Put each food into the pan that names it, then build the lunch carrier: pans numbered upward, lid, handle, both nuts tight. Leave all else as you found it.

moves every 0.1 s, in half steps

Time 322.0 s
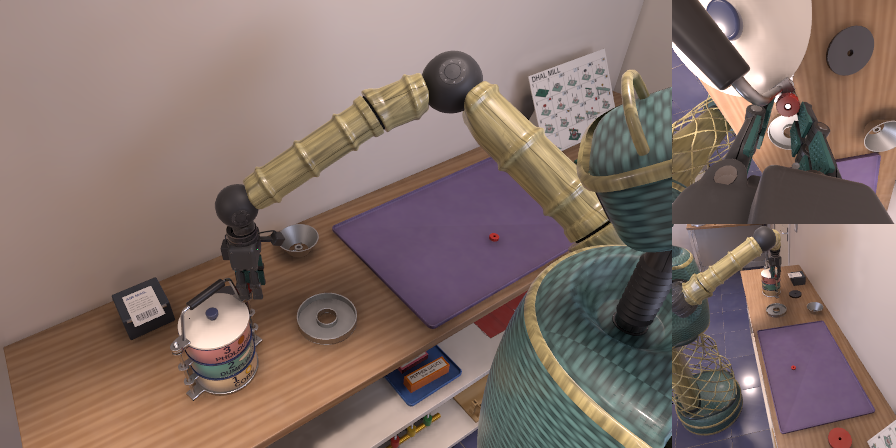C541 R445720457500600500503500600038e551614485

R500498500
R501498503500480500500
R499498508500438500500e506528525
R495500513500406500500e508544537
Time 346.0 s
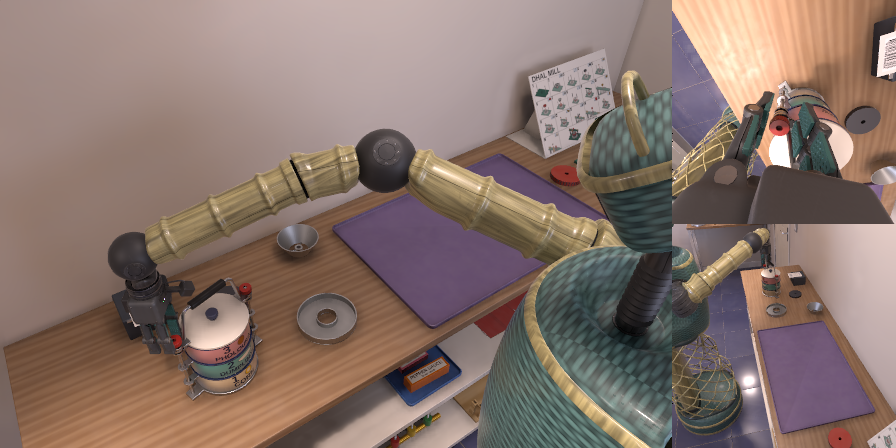C541 R404718420500600500503500600037e517635451

hold
R501500496500476500500e499522515
R503500486500430500500e497572544
R505500485500398500500e498608559
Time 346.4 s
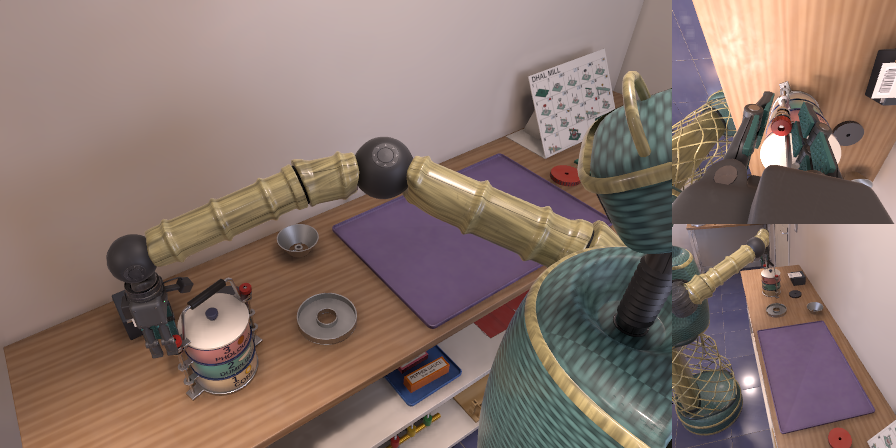C541 R405718418500600500469500595037e517641455

R506502489500390500500e499586540
R510500491500392500500e505544523
R515498486500394500500e505516515
R517500489500394500500e507510515
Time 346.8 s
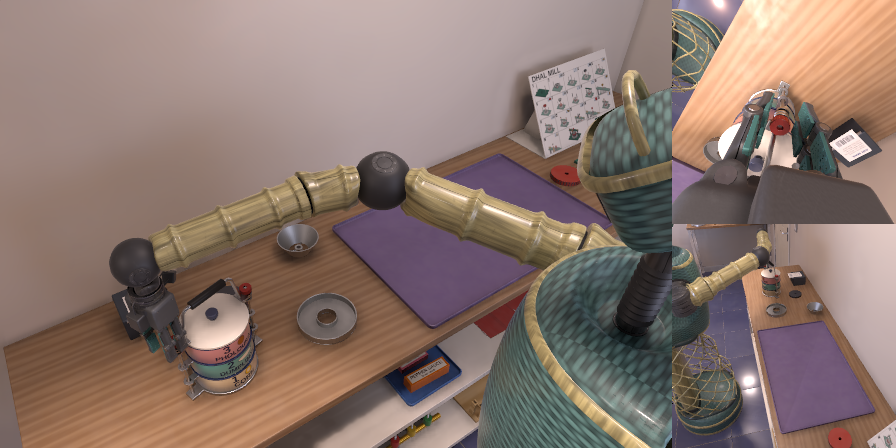C541 R407718416500600500409500542037e517653461

R515500495500392500500e507510515
R515500499498396499464e505508515
R511500500500430500500e506506513
R505500498500474500500
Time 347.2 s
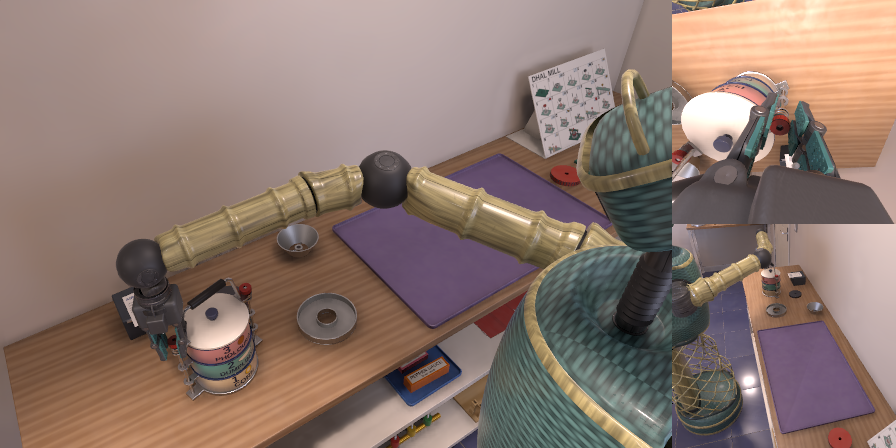C541 R409718416500600500402500482026e519655465

R501500498
R500500500500502500500
R494500498500536500500e498482489
R487500500500580500500
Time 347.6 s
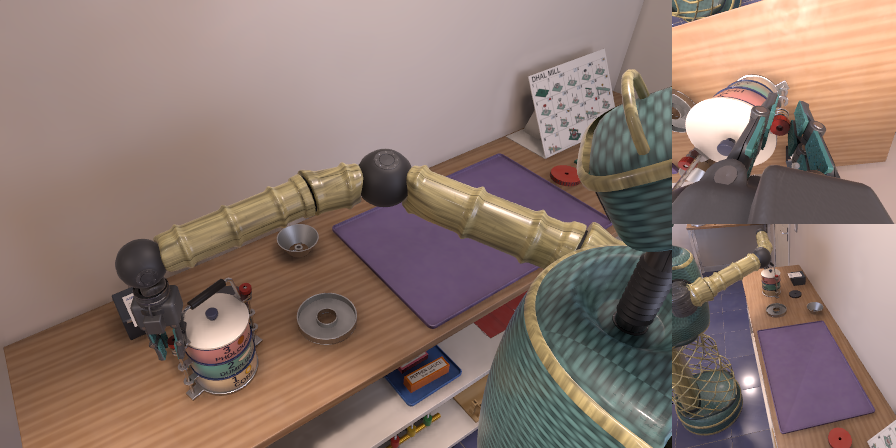C541 R409718416500600500400500501025e519654464

R485500501500602500500e492484480
R483500505500606500500e491490482
R485500507500606500500e495490485
R488500511500606500500e496488488
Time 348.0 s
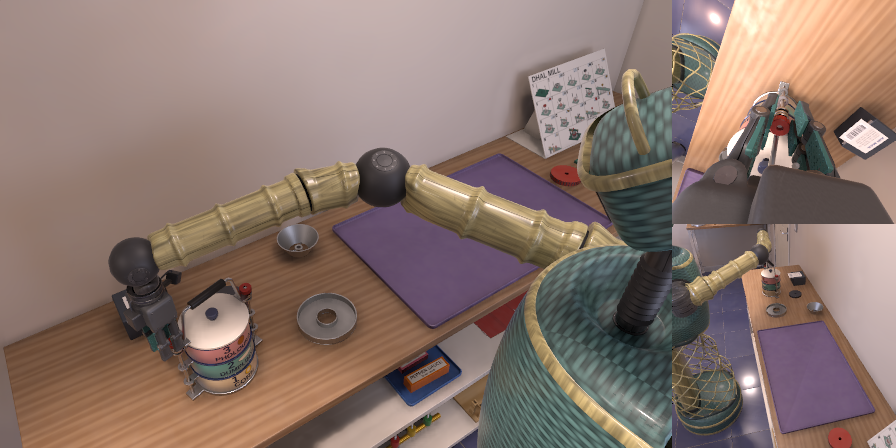C541 R406718417500600500425500566025e517650460

R489500513500606500500e497490490
R493500514500606500500e498488493
R495500515502598501500e501488496
R497500509502562501500
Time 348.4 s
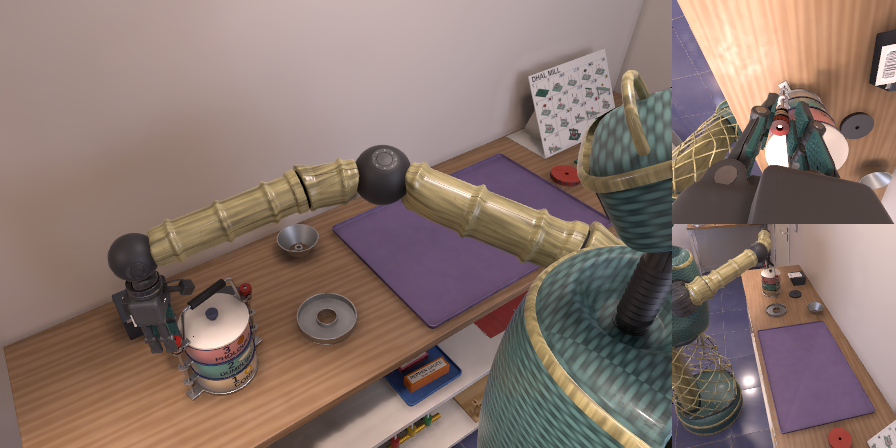C541 R404718420500600500499500600025e517648459

R499500504500522500500
hold
hold
R498500499500498500512
hold
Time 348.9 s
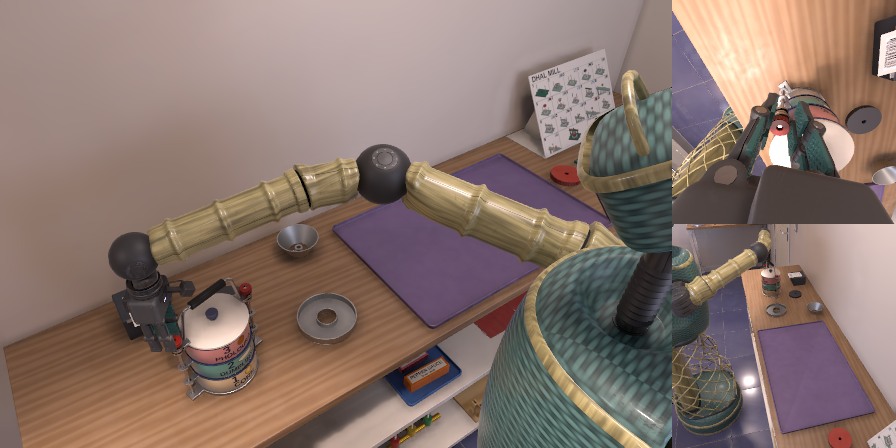C541 R404718420500600499503501600026e517648459

hold
hold
R501498496502476501500e499512504
R503498491500434500500
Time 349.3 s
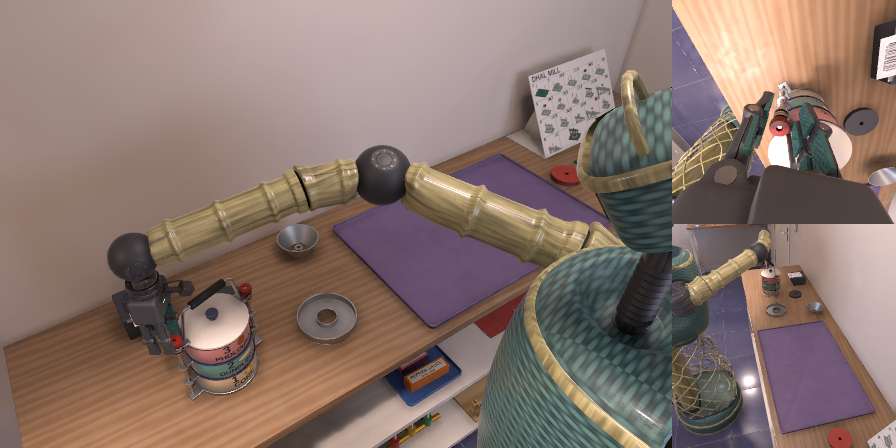C541 R404718420500600500495500600037e517649459

R505500487500404500500e500518506
R507500486500394500500e503520510
R510500484500394500500e502512507
R513500488500394500500e503508510
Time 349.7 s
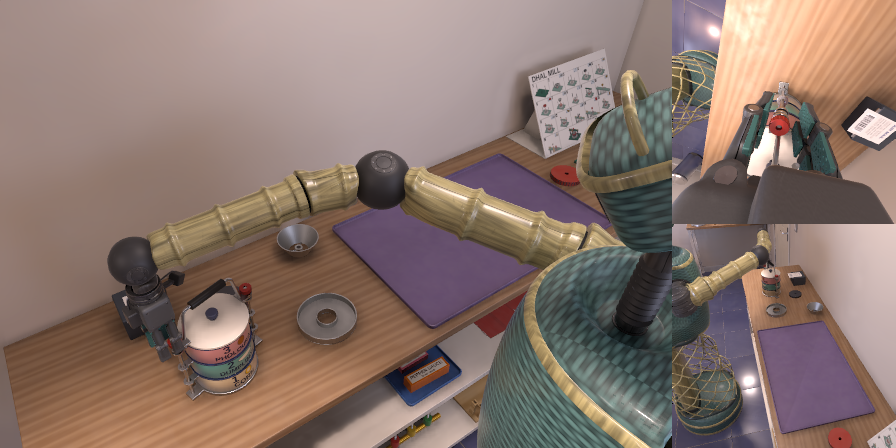C541 R406718417500600500428500569037e517652460

R514500490500394500500e507512515
R517500495500394500500e507512517
R517500500498394499463e507508517
R512498502498426499500e504504512
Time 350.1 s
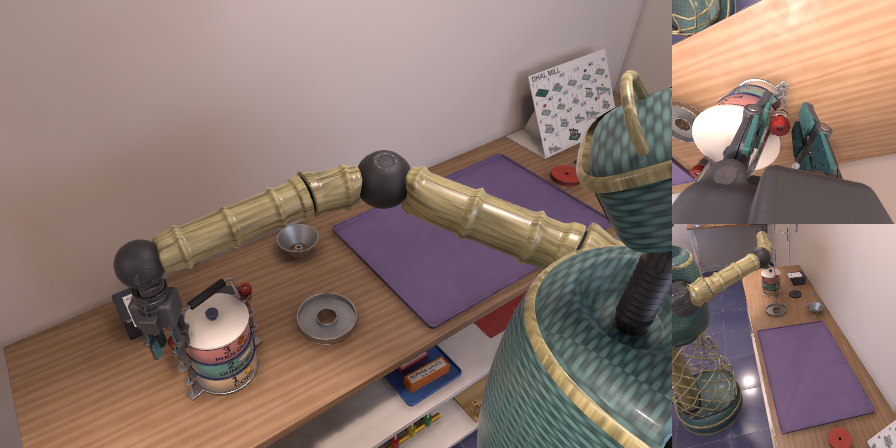C541 R409718416500600500400500495035e519654464

R504500499500470500500e502504505
hold
hold
R494500498500532500500e499486491
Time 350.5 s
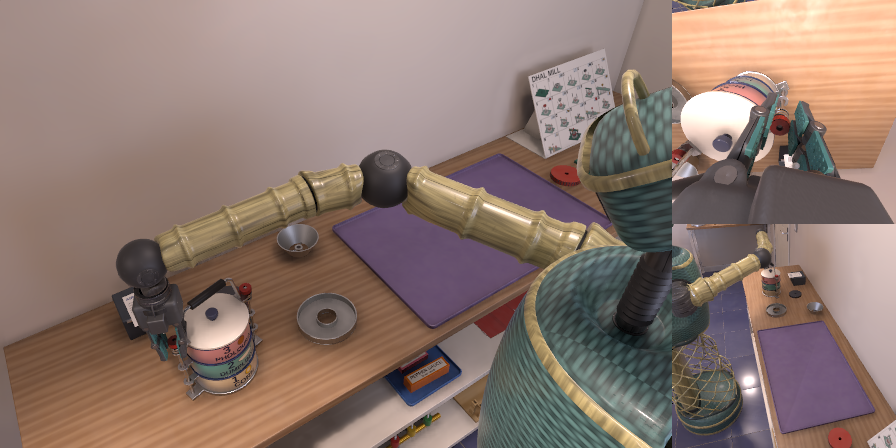C541 R409718416500600500402500482026e519655464

R487500500500576500500
R485500501500600500500
R483500505502606501500e493488483
R485500507502606501500e493494485
